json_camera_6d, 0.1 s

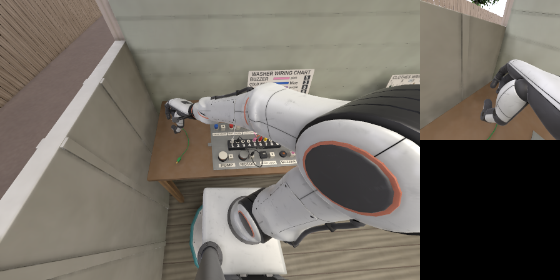R -197 -82 703, -47 51 72, -46 -84 29, 21, tips 23 36 155, 24 96 156, 8 62 106, -14 57 94, -30 55 85. Base. Head 0 56. Camera 751, 0 -55 -83
{"arm": {"position": [-0.197, -0.082, 0.703], "rotation": [-0.751, 0.195, -0.631, -0.460, -0.840, 0.289], "gripper": 0.021, "thumb": [0.023, 0.036, 0.155], "index": [0.024, 0.096, 0.156], "middle": [0.008, 0.062, 0.106], "ring": [-0.014, 0.057, 0.094], "little": [-0.030, 0.055, 0.085]}, "base": [0.000, 0.000, 0.000], "head": [0.000, 0.984]}

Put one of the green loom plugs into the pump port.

{"arm": {"position": [-0.192, -0.030, 0.727], "rotation": [-0.662, 0.282, -0.694, -0.617, -0.731, 0.291], "gripper": 0.021, "thumb": [0.024, 0.036, 0.154], "index": [0.024, 0.097, 0.156], "middle": [0.008, 0.062, 0.106], "ring": [-0.014, 0.057, 0.094], "little": [-0.030, 0.055, 0.085]}, "base": [0.000, 0.000, 0.000], "head": [0.000, 0.984]}
